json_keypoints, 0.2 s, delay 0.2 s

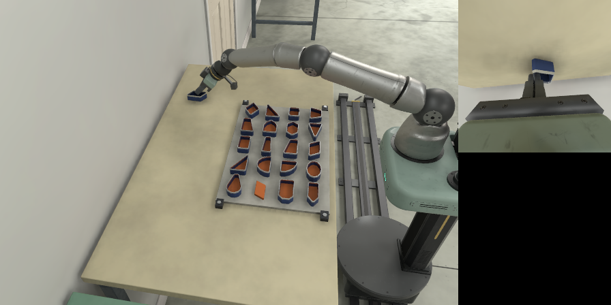R 863 -248 30, 67 -5 -74, 7 100 0, 1. Base. Camera 441 1004 915, 17 -70 -69, -98 -19 -5
{"arm": {"points": [782.7, -242.3, 118.9, 862.3, -258.8, 29.9, 863.8, -237.6, 29.9]}, "base": [0.0, 0.0, 0.000]}

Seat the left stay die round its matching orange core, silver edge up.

{"arm": {"points": [770.5, -229.2, 161.0, 851.2, -239.9, 72.2, 851.3, -219.7, 72.1]}}
